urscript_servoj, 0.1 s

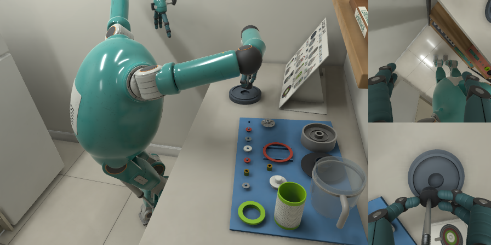R joints 115 57 -85 93 101 -84 25, 530 -134 75, -1 -1 -100, 82 57 -1, 31, tips 0 -26 130, 12 22 131, -12 23 131. L joints 152 95 -85 131 -45 101 -19, 287 236 277, 0 0 -100, 0 -100 0, 126, tips 0 75 145, 12 -74 147, -12 -74 147. Torso joints 419. Base. Camera -142 -1112 767, 27 75 -60, 91 -40 -9
servoj([1.9985, 0.9890, -1.4790, 1.6204, 1.7692, -1.4691, 0.4389]) # right
rq_move(192) # right
set_thumb([0.000, -0.026, 0.130]) # right
set_index([0.012, 0.022, 0.131]) # right
set_middle([-0.012, 0.023, 0.131]) # right
servoj([2.6554, 1.6616, -1.4901, 2.2868, -0.7894, 1.7641, -0.3319]) # left
rq_move(0) # left
set_thumb([0.000, 0.075, 0.145]) # left
set_index([0.012, -0.074, 0.147]) # left
set_middle([-0.012, -0.074, 0.147]) # left
set_torso([0.419])
set_base([0.000, 0.000, 0.0000])

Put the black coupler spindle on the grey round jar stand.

servoj([1.9778, 0.9275, -1.4814, 1.5985, 1.7409, -1.4431, 0.4740]) # right
rq_move(222) # right
set_thumb([0.000, -0.012, 0.123]) # right
set_index([0.012, 0.012, 0.126]) # right
set_middle([-0.012, 0.011, 0.126]) # right
servoj([2.6574, 1.6606, -1.4885, 2.2866, -0.7878, 1.7644, -0.3299]) # left
set_base([0.000, 0.000, -0.0002])
